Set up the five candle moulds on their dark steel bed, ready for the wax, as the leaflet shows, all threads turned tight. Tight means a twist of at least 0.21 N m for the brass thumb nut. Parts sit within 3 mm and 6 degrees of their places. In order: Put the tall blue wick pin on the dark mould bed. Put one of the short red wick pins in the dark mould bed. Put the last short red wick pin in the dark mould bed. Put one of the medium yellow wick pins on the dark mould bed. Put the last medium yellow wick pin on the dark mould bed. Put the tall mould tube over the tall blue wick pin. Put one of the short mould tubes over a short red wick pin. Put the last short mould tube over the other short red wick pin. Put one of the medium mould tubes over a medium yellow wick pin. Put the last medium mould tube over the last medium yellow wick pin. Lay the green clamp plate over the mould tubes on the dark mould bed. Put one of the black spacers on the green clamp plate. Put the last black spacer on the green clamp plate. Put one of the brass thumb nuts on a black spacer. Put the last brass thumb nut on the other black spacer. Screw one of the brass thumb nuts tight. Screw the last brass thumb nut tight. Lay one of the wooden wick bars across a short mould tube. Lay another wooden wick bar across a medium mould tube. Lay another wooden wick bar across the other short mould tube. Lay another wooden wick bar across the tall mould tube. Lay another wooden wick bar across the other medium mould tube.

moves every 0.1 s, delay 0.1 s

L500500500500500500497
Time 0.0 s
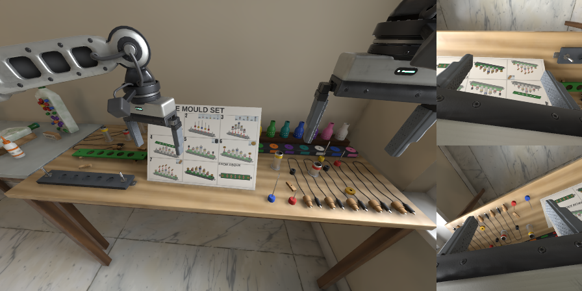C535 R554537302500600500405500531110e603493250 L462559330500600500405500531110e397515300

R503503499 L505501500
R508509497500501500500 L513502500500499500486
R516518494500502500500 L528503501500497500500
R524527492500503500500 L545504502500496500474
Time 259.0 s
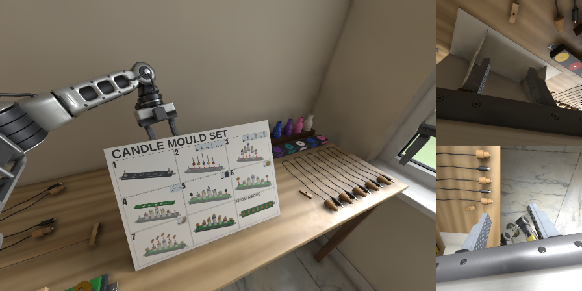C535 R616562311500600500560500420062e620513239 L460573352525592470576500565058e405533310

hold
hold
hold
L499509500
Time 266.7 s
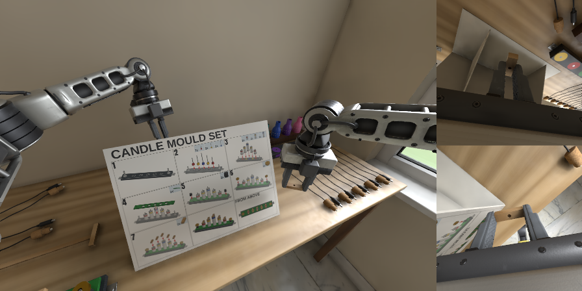C535 R552587321500600500598500481043e600519269 L457571353525592470575501566013e404532309

R448468470500463500500e480480508
R449469470499464500500e478483509
R452470472499465501500e475485510
R457473475499468501500
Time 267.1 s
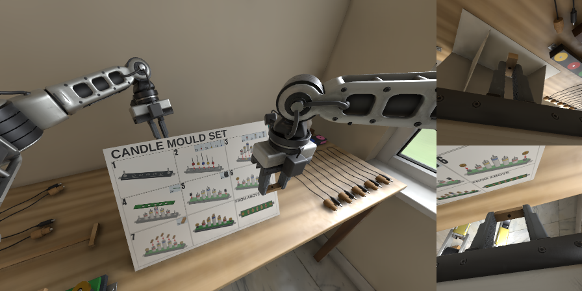C535 R529573308501600500593499537043e591511273 L457571353525592470575501566013e404532309

R468480482500477500500
R480488489500486500500
R491495495
hold
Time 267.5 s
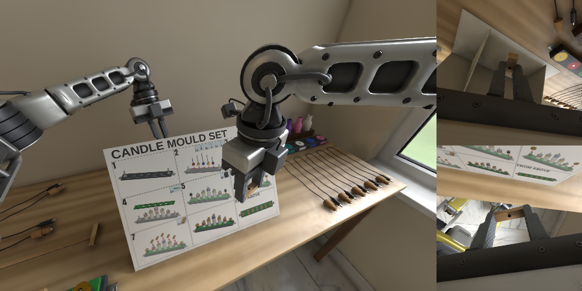C535 R515564300501600500574499567043e583506276 L457571353525592470575500566013e405532309

R500500500500500500500
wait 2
B500500505
B500500512
B500500521
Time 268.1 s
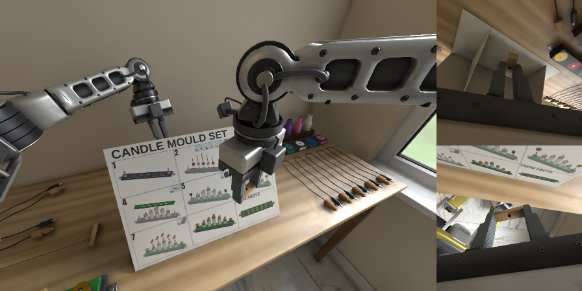C535 R514563299500600500572500569043e582506276 L457571353525592470575501566013e404532309

B500500529
L499500500 B500500537
R499500500 B500500544
B500500551
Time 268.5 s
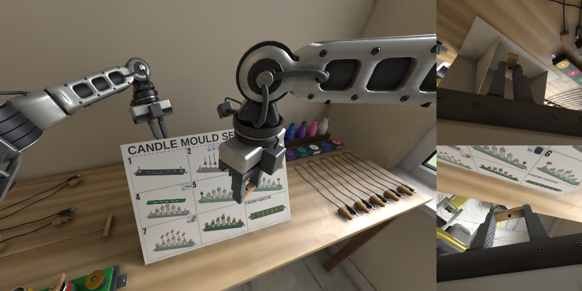C535 R514563299500600500572500569043e582506276 L457571353525592470575501566013e404532309

L499500499 B500500557
B500500563
B500500568
B500500573
